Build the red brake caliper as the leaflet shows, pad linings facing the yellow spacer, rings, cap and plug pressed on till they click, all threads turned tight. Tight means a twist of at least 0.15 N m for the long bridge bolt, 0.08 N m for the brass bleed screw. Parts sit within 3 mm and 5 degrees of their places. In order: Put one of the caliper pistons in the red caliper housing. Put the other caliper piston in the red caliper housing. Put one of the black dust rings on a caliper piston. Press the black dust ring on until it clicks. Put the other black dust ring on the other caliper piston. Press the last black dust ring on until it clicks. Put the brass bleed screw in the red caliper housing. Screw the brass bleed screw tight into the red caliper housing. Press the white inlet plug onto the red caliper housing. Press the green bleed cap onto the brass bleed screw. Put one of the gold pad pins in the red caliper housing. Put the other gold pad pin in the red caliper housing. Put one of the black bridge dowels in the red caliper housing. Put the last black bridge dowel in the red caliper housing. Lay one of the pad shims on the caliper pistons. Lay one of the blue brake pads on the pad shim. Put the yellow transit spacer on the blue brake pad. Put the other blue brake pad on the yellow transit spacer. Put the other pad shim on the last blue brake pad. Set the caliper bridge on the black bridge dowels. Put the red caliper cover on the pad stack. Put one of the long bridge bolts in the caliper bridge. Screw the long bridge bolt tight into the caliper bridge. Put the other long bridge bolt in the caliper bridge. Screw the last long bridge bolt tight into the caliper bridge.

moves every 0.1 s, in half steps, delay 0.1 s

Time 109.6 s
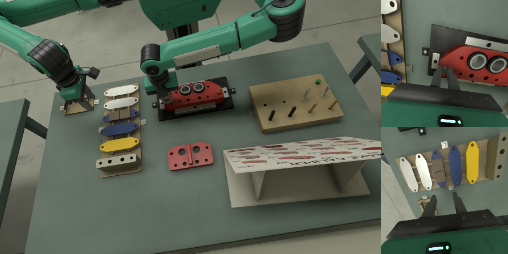C563 R396651354500600500514500401041e322600410 L458673367500600500599500513017e549601379

L500492502
hold
hold
hold
hold
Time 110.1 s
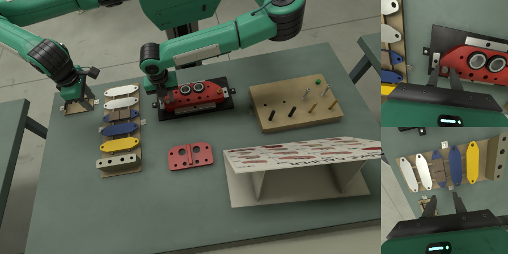C563 R396651354500600500514500401041e322600410 L458672367500600500599500513026e549600379

L503486504
L509472502
L533464503
L560464506
